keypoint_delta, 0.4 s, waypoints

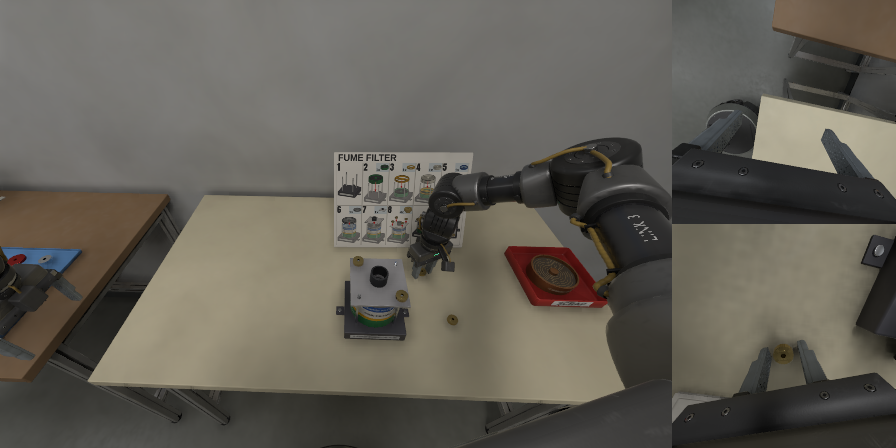R 256 654 474, 0 100 0, -92 0 -39, 37. L -563 508 244, 0 100 0, 5 0 100, 110. Base. Camera 1520, 0 69 72, 100 0 0

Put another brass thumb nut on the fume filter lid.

R500501500480501492520500509 L500500500 B500500500
